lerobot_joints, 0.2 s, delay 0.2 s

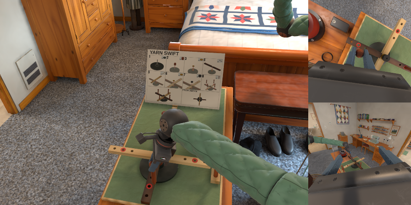R joints 54 35 -21 135 -102 58 -3, 595 -43 668, 37 93 -7, 90 -33 28, 110. L joints 53 84 -62 107 -115 71 57, 699 664 222, 32 20 -93, 50 -86 -1, 23. Torso joints 814. Camera 365 1142 964, 42 -66 -62, -86 -50 -6
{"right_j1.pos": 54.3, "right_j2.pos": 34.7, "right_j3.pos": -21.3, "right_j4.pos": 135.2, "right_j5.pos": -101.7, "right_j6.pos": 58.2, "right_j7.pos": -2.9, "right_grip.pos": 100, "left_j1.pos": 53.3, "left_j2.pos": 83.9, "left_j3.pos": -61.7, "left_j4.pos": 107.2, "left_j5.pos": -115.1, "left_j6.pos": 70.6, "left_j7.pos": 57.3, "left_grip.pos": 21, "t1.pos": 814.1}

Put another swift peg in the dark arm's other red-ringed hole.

{"right_j1.pos": 54.3, "right_j2.pos": 34.7, "right_j3.pos": -21.3, "right_j4.pos": 135.1, "right_j5.pos": -101.7, "right_j6.pos": 58.2, "right_j7.pos": -2.9, "right_grip.pos": 100, "left_j1.pos": 53.1, "left_j2.pos": 82.8, "left_j3.pos": -61.7, "left_j4.pos": 105.2, "left_j5.pos": -115.3, "left_j6.pos": 70.1, "left_j7.pos": 56.3, "left_grip.pos": 9, "t1.pos": 814.1}
